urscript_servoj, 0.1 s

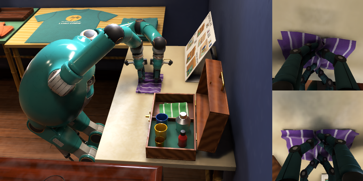R joints 163 16 -118 93 -47 51 172, 408 135 827, 8 1 -100, -5 100 0, 0, tips 0 -6 145, 12 7 146, -12 6 147. L joints 111 61 -67 104 -82 96 -18, 493 137 827, -9 0 -100, 6 -100 -1, 0, tips 0 8 145, 12 -6 146, -12 -6 147. Torso joints 326. Base. Camera 640 -1384 1825, -14 81 -57, 99 13 -6
servoj([2.8494, 0.2760, -2.0592, 1.6278, -0.8259, 0.8920, 2.9941]) # right
rq_move(255) # right
set_thumb([0.000, -0.006, 0.145]) # right
set_index([0.012, 0.007, 0.146]) # right
set_middle([-0.012, 0.006, 0.147]) # right
servoj([1.9306, 1.0701, -1.1629, 1.8186, -1.4317, 1.6771, -0.3169]) # left
rq_move(255) # left
set_thumb([0.000, 0.008, 0.145]) # left
set_index([0.012, -0.006, 0.146]) # left
set_middle([-0.012, -0.006, 0.147]) # left
set_torso([0.326])
set_base([0.000, 0.000, 0.0000])

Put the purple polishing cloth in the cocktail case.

servoj([2.8956, 0.3364, -2.0240, 1.6389, -0.8006, 0.9644, 2.9438]) # right
set_thumb([0.000, 0.017, 0.131]) # right
set_index([0.012, -0.011, 0.137]) # right
set_middle([-0.012, -0.016, 0.136]) # right
servoj([1.9837, 1.0727, -1.1330, 1.7921, -1.3691, 1.7378, -0.2925]) # left
set_thumb([0.000, -0.016, 0.131]) # left
set_index([0.012, 0.012, 0.137]) # left
set_middle([-0.012, 0.015, 0.136]) # left
set_base([0.000, 0.000, 0.0001])
